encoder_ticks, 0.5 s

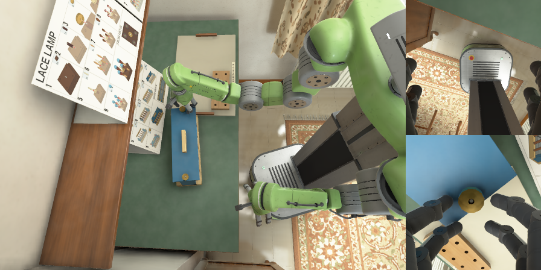R joints 23 8 50 63 103 167 132, 534 -380 153, 1 -1 -100, 62 -79 1, 43, tips 18 -31 146, 18 28 146, -18 22 147, -18 -22 146. L joints -16 -55 94 81 104 165 -150, 374 120 178, 1 0 -100, 0 -100 0, 126, tips 18 74 147, 18 -74 147, -18 -74 147, -18 74 147. Torso joints 751. Base. Camera 514 169 1213, -2 -34 -94, -96 27 -8
2306,2134,2613,2765,3221,3943,3555,43,18,-31,146,18,28,146,-18,22,147,-18,-22,146,1867,1419,3121,2966,3236,3926,347,126,18,74,147,18,-74,147,-18,-74,147,-18,74,147,751,0,0,2048

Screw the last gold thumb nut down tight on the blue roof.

2310,2144,2641,2712,3293,3878,3289,36,18,-26,146,18,26,146,-18,26,146,-18,-26,146,1867,1419,3121,2967,3236,3926,347,126,18,74,147,18,-74,147,-18,-74,147,-18,74,147,751,0,0,2048
